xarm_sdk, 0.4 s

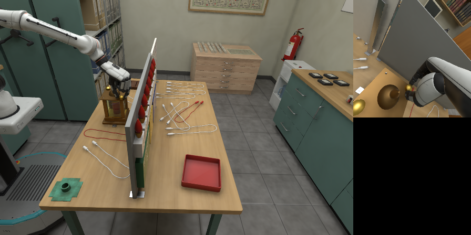R 743 12 192, -2 -9 -100, 100 -1 -2, 9, tips 21 44 176, 22 87 178, 9 63 90, -14 59 80, -31 59 73. Base. Camera 993 -990 753, 5 82 -57, 100 -2 6
arm.set_servo_cartesian([743.3, 11.5, 192.4, -178.8, 5.4, 89.3])
arm.set_gripper_position(57)
arm.move_thumb(21.4, 44.3, 176.5)
arm.move_index(21.9, 86.8, 178.4)
arm.move_middle(9.1, 62.5, 89.7)
arm.move_ring(-14.2, 59.1, 80.3)
arm.move_little(-31.1, 59.0, 72.7)
base.move(0.0, 0.0, 0.0)

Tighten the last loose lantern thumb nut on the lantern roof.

arm.set_servo_cartesian([743.3, 11.8, 192.7, -178.8, 5.4, 89.3])
arm.set_gripper_position(95)
arm.move_thumb(19.4, 40.0, 176.5)
arm.move_index(23.8, 92.0, 178.4)
arm.move_middle(9.3, 62.6, 93.5)
arm.move_ring(-14.2, 59.8, 83.7)
arm.move_little(-30.2, 58.1, 75.6)
base.move(0.1, 0.1, 0.0)
